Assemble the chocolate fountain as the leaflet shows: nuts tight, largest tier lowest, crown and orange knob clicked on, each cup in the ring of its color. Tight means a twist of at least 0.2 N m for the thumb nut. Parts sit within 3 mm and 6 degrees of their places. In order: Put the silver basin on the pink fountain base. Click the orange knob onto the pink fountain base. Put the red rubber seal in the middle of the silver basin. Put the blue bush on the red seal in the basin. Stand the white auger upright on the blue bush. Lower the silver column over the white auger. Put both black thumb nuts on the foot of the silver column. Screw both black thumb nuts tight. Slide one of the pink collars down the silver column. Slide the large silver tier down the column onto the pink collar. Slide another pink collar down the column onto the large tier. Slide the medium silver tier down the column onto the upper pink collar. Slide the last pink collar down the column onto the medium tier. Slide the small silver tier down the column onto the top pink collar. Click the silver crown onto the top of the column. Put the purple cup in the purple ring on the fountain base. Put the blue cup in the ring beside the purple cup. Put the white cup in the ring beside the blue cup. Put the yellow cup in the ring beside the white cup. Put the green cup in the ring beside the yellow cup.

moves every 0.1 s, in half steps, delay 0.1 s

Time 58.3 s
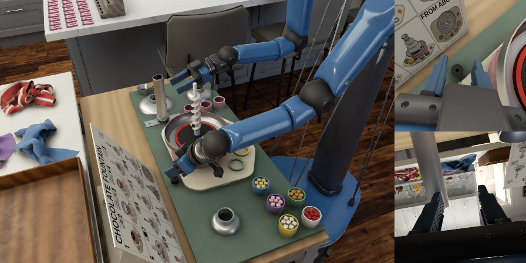C540 R474658506412530464538500408055e598641563 L476687428442574533549500587041e583628439

R472500539500530500500
R482500525500520500500
hold
hold
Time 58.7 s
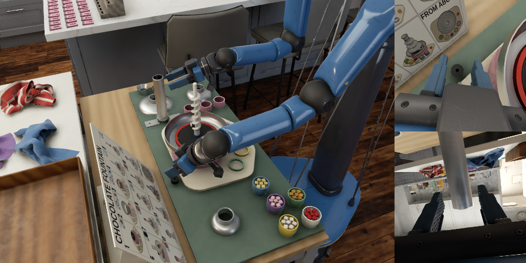C540 R469658513407531481520500402055e594641561 L476687428442575533549500587041e583628439

hold
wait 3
R501500498
hold
R500500500
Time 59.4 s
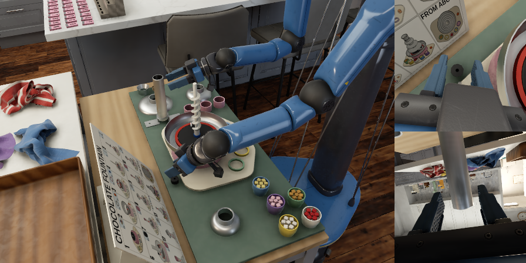C540 R469658513407531481520500402055e594642561 L476687428442574533549500587041e583628439

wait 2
R492502499
R482506497
R468512494
R458514492
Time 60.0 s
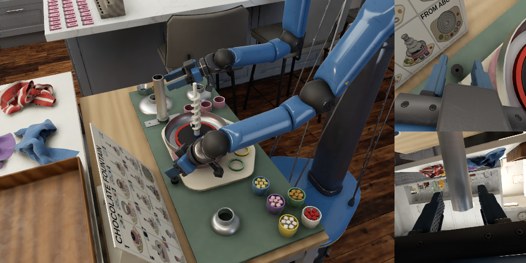C540 R466659512407531481520500402055e591642559 L476687428442574533549500587041e583628439

R456512492
R464512494
R478508496
R490502498500502500460
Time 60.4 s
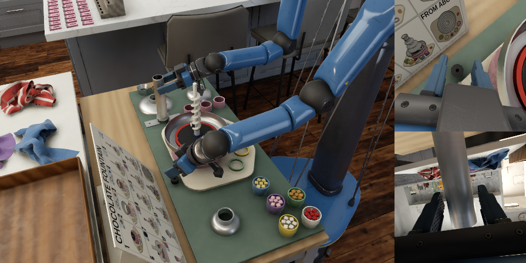C540 R458662511407531481520500402055e584642556 L476687428442575533549500587041e583628439

R496500500500502500460
R500500500500500500460
R500500500500500500460
R500500500500500500460
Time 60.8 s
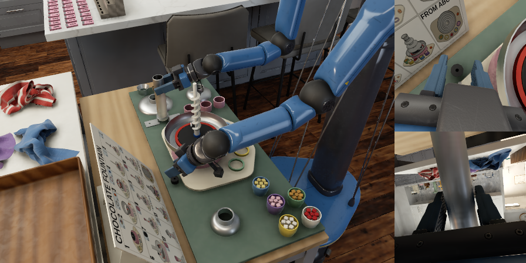C540 R456663510407531482519500402041e583642556 L476687428442574533549500587041e583628439

R500500500500500500490
R499498502500500500490
R499490502500500500490
R501476498
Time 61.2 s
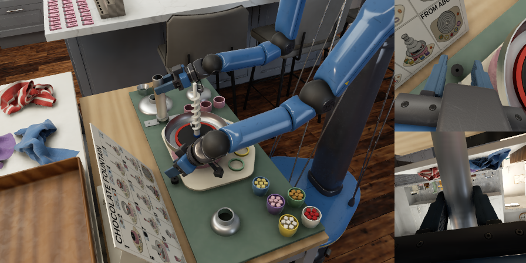C540 R456662511407531482519500402041e583642556 L476687428442574533549500587041e583628439

R505450491502494501500
R512428485502486501500
R524410471501474503500
R533398453502460505500
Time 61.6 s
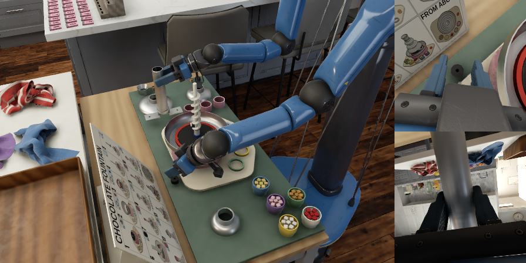C540 R458651508408532475527501404041e584642556 L476687428442575533549500587041e583628439

R539390442503452508500
R543386437503446510500
R546386436503444510500
R548388437502446507500
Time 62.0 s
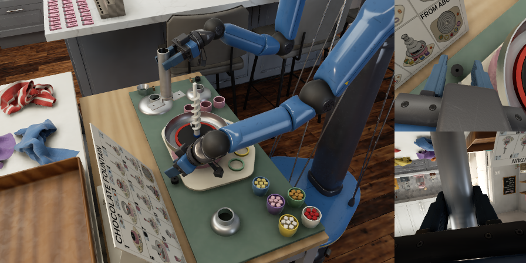C540 R468624494425528440564505423041e580641555 L476687428442574533549500587041e583628439

R548388437502446507500
R548388437501444509500
R547388439499444508500
R549390440498446506500
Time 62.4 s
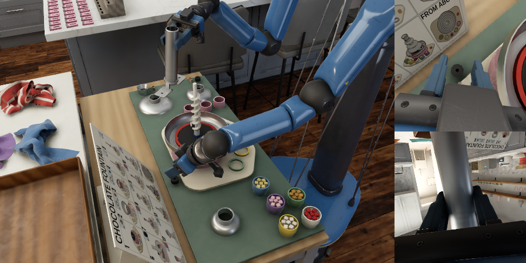C540 R478603482450525417587509451041e568639551 L476687428442574533549500587041e583628439

R552410439499444502500
R552432439501442496500
R552462439506444490500
R550484442510446485500
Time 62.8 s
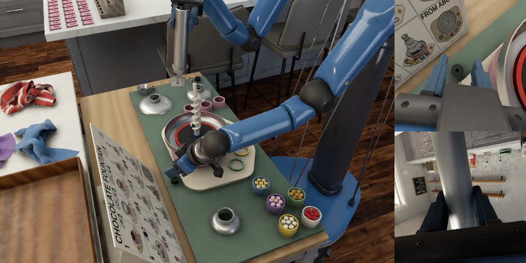C540 R489585468489526404599509491041e548631544 L476687428442575533549500587041e583628439

R539496459510458487500
R525498475505474491500
R511498487501488496500
hold
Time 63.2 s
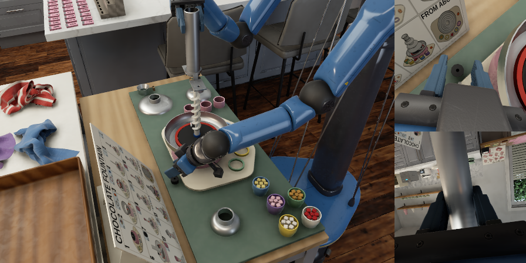C540 R497585460518531407598500519041e538623537 L476687428442575533549500587041e583628439

hold
hold
hold
R500502500500498500500
R499508502500494500500
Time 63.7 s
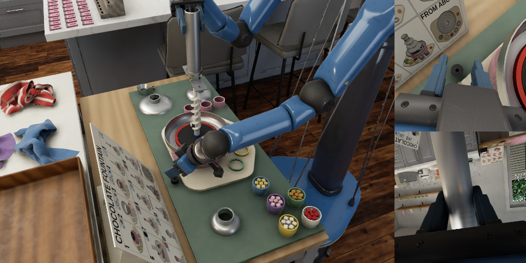C540 R497585460519531407598500520041e538623537 L476687428442575533549500587041e583628439

R499518502498490499500
R499528502499490497500
R501538503501492498500
R501546503
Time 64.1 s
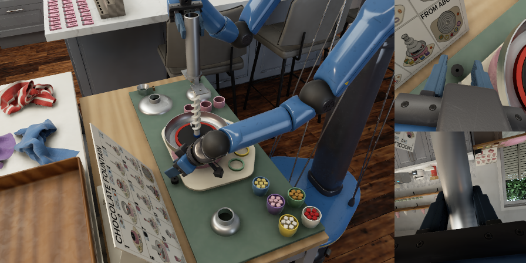C540 R496590460525530408597499526041e539624538 L476687428442575533549500587041e583628439

R502552501
R500552500
R500554500
R501558503
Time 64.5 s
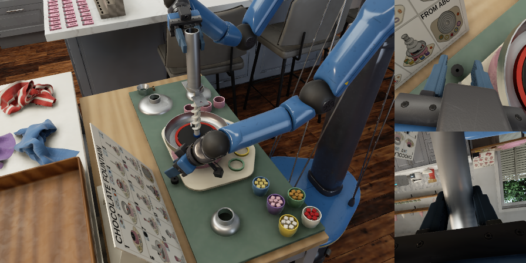C540 R496600460526530408596499527041e542627539 L476687428442575533549500587041e583628439

R502564501
R500572500
R502578501
R501580503
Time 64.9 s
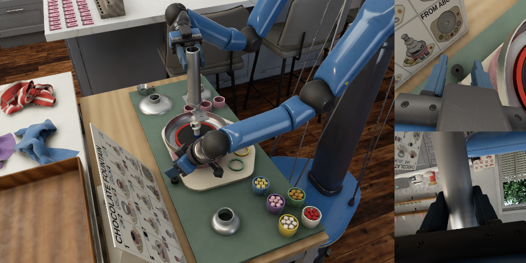C540 R496617460526530408596499527041e550632542 L476687428442575533549500587041e583628439

R501576503
R500568500
R500550500
R500530500
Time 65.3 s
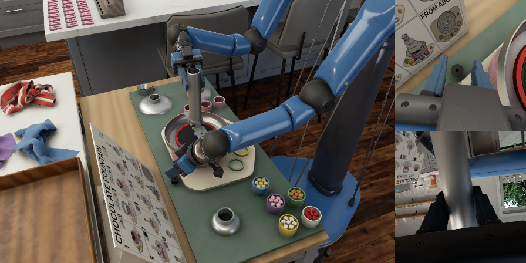C540 R496632460526530408596499527041e553633544 L476687428442575533549500587041e583628439

R502514501
hold
hold
hold
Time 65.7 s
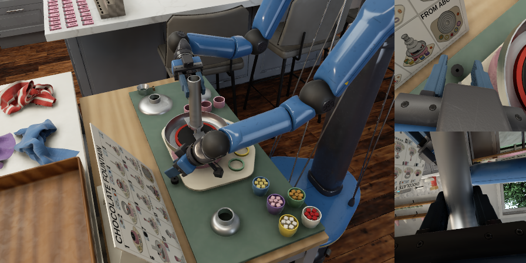C540 R497636460526530408596499527041e554634544 L476687428442575533549500587041e583628439

hold
hold
R499496502
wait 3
R502498501
R504500501
R506506502
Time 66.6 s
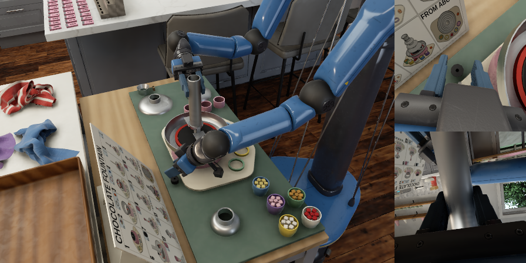C540 R497636461526530408596499527041e554634544 L476687428442575533549500587041e583628439

R504510501497500501500
R502514501
R502518501500500500500
R502518501
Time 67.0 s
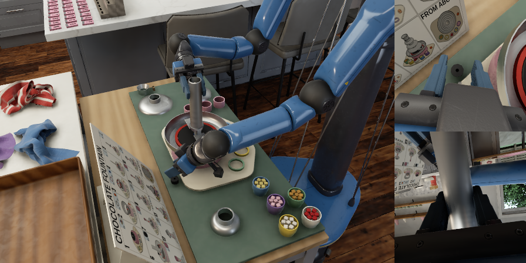C540 R497639461526530408596500527041e555634545 L476687428442575533549500587041e583628439

R500518500
R500514500
R502506501
R502502501
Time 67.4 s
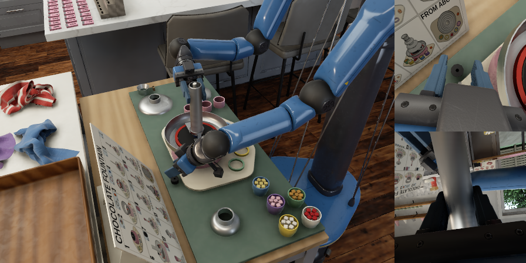C540 R497643461526530408596500527041e555634545 L476687428442575533549500587041e583628439

hold
hold
R500502500500500500515
hold
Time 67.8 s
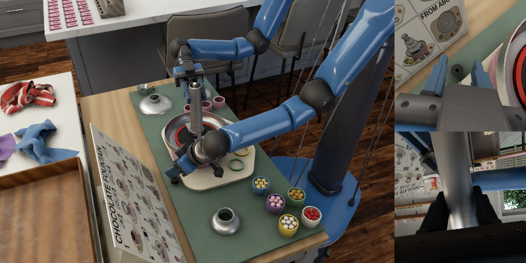C540 R497643461526530408596500527041e556634545 L476687428442574533549500587041e583628439

hold
hold
hold
hold
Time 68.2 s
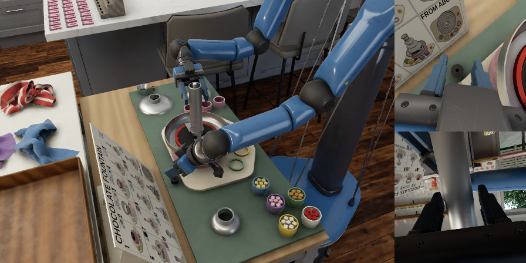C540 R497643461526530408596500527056e556635545 L476687428442575533549500587041e583628439

R499496508
R495492519
R491490539502500501500
R485490565504504501500
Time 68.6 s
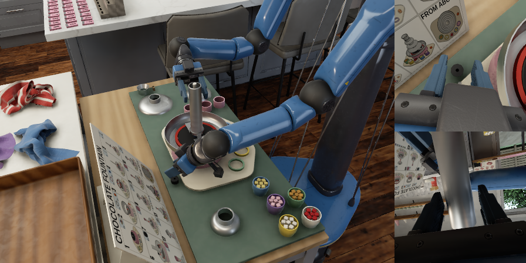C540 R496642465526530408596500527056e555635546 L476687428442574533549500587041e583628439

R485502589508512501500
R492522604514520501500
R498538615520528503485
R500548622523534502500
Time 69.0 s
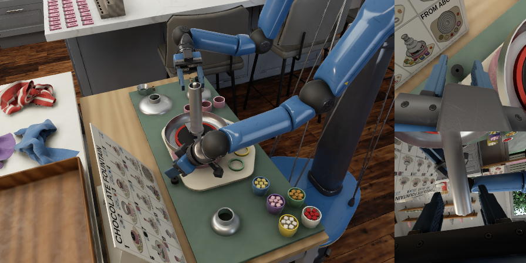C540 R494645484515538409599500516056e560637552 L476687428442574533549500587041e583628439

R502552623523534500500
R502554623526534499500
R499554624527536497500
R500554627525536497500
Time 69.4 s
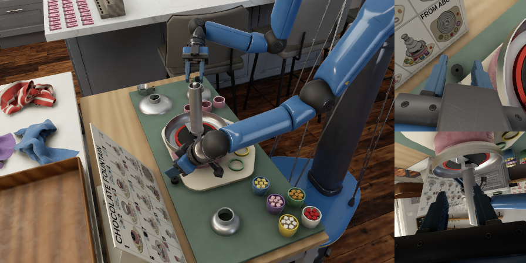C540 R494656512491554416599500489041e576641558 L476687428442574533549500587041e583628439

R500554627526536495500
R501554625524536492500
R502554627525536490500
R502554627525536490500
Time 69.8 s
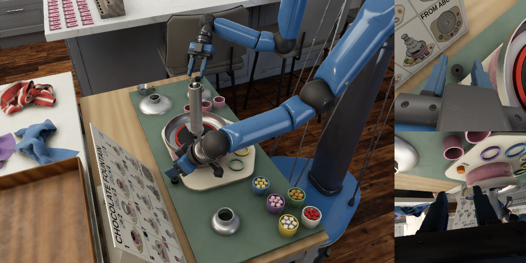C540 R494669543471570435591500459041e586642559 L476687428442574533549500587041e583628439

R502554627524536488500
R502554627523536485500
R502552627521534485500
R504550624521534485500
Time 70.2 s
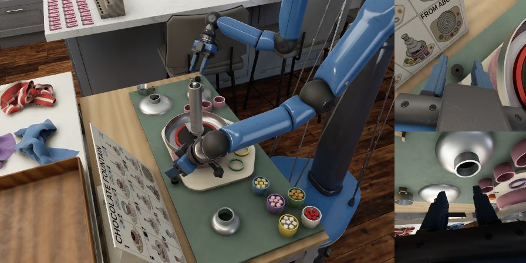C540 R495679567465581453579499439041e587642559 L476687428442574533549500587041e583628439

R503542602518530488500
R503530570513520490500
R499516540507512494500
R500506517
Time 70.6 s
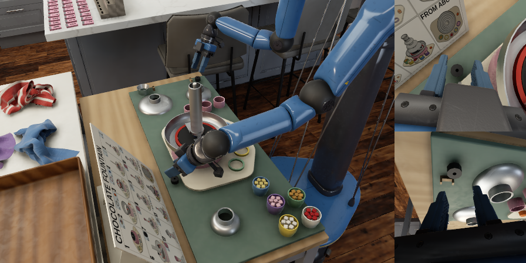C540 R495687587465588469566500425041e583641562 L476687428442574533549500587041e583628439

hold
R500500500
hold
hold
R501514498 L500514500
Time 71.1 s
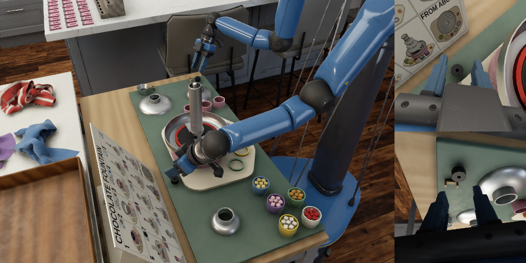C540 R495687588465588469566500425041e583641562 L476687428442574533549500587041e583628439

R501532498 L500530500
R501548498 L500546500
R500554500 L501554498
R500542500 L501542498499498502500
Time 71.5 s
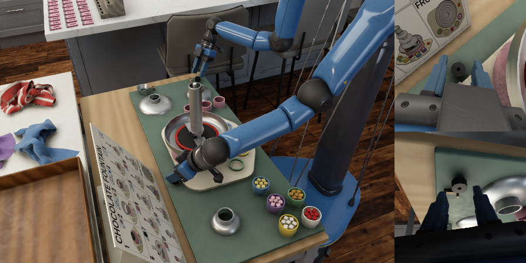C540 R495696587465588469566500425041e583641562 L476695428442574533549500587041e581626438

R500522500503500499460 L500522500499498502460
hold
R498502499500500500500 L502516501
hold
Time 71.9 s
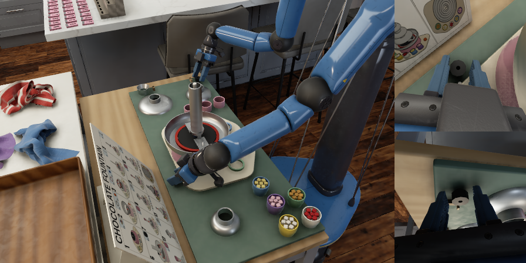C540 R496700588465589470566500425034e583641562 L477697430441573534549499587025e579625438

hold
hold
L494514489
R497490497 L494506489
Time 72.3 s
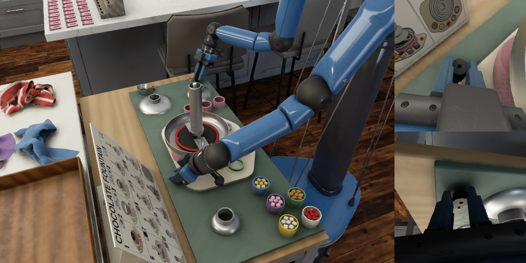C540 R496700588465589469566500425025e583641562 L477697430442573535549498587024e579625438

R497478497 L494492489
R497458492 L495466492
R499440485500496500500 L500436500
R501438460500490500500 L508412507500494500500
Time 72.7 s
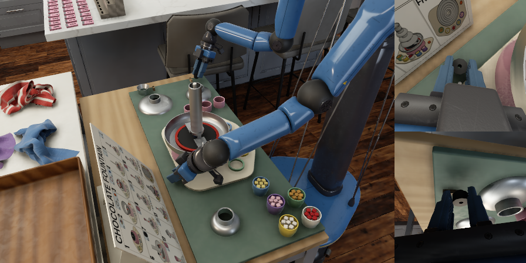C540 R495691585466589470567501426025e583642561 L475690427441574532548500588024e582628439

R500448429498484499500 L517402517500488500500
R498464407498478499500 L530408529500478500500
R494476395500474500500 L539420539502468501500
R494482384500472500500 L548442549502458501500
